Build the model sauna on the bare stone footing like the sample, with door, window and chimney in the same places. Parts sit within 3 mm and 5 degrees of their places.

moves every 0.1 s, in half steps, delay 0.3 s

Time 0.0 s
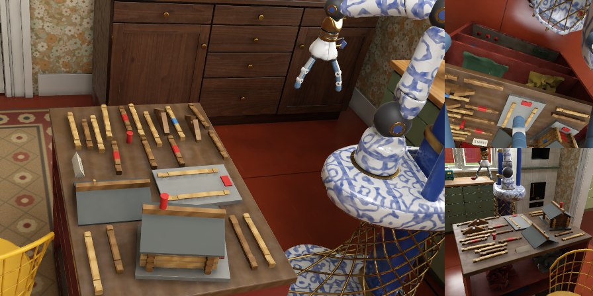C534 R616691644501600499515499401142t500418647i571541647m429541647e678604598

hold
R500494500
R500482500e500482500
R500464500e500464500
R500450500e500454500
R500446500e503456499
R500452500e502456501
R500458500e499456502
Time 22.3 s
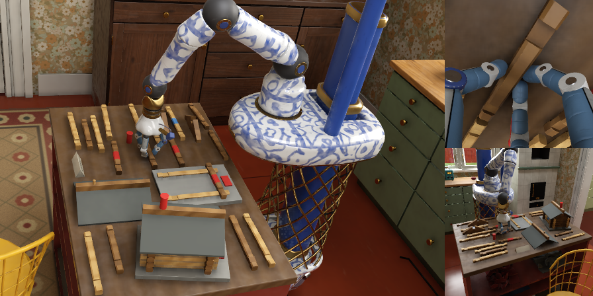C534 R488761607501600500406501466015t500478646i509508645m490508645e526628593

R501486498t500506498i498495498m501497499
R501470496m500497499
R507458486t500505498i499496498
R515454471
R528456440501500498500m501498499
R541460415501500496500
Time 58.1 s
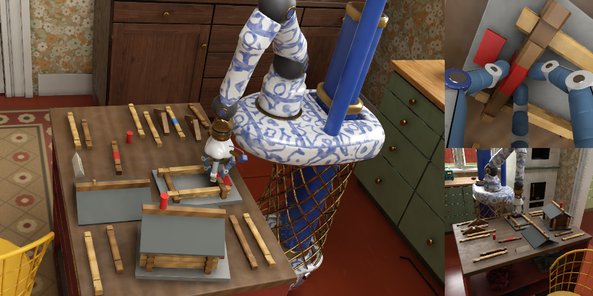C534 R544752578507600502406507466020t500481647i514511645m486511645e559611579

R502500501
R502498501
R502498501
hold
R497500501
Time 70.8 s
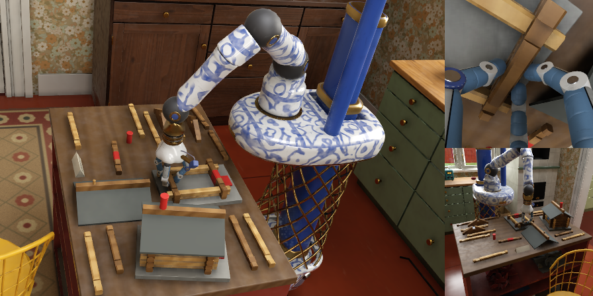C534 R508753565503600502406504467021t500476647i511508646m485509645e553624570

Rt500501500i507503501m497502501
Rt500502499m497501501
R500498500m498501501
R501486503t500501500i502501500m498501501
R500474506t500498500i504502500m497502500e515484505
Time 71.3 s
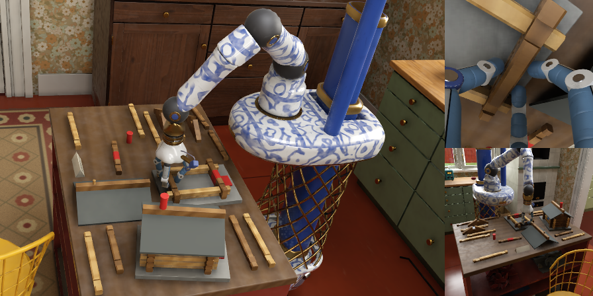C534 R508753565503600502406504467030t500474647i518511647m481511646e553624570

R500466523m497502500e514474514
R500466542499500502500e506468525
R498470571499500504500e493460542
R495474596499500504500e482458555
R495482613499500504500e473460565
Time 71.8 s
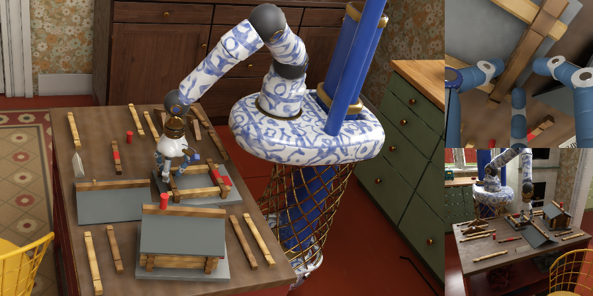C534 R509747568503600501406503467036t500473647i523513647m478513646e555621571

R496488622498498506500e465466573
R498496625
R497502626499498504500
R495504626500500506500
R495504626500500506500
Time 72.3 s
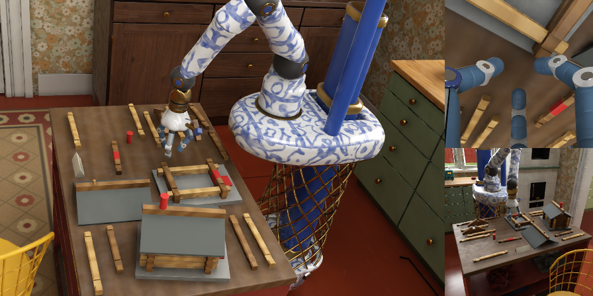C534 R507742594498600499406498466038t500473646i524513647m477513646e550610586

R498504625499498504500
R496504624499498504500
R495504626498500506500e478500603
R498506623500500506500
R499510616500498506500
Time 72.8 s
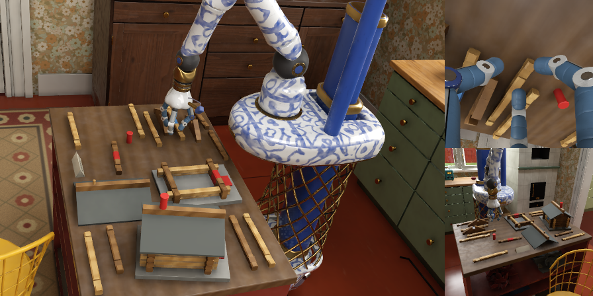C534 R506743626494600497406493465038t500473646i524513647m477513646e538606612

R496514605
R498524582499500504500
R498534559
R498536535
R498530516
